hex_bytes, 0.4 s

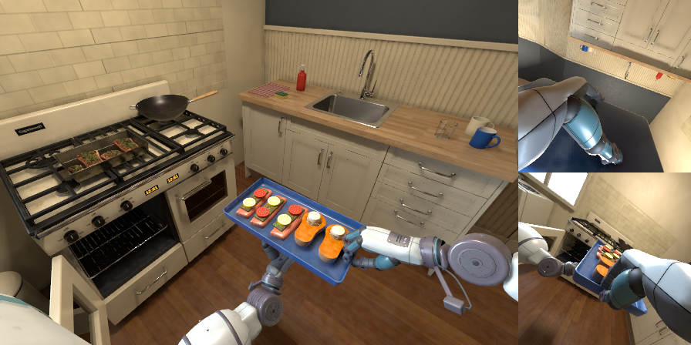R 251 553 347, -26 94 22, -73 -34 59, 0, tips 21 53 152, 29 70 154, 6 72 153. L 62 600 522, -24 -63 74, -92 -10 -38, 117, tips 23 9 152, 30 -128 154, 6 -130 154. Base. Head 22 37. Camera 1554, 0 60 80, 100 0 0

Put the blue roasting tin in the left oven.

800800800800800800FFF8008008008008008008008008008008008008008008000BC8008008008008008007F37FA803B7C64BAAF800800
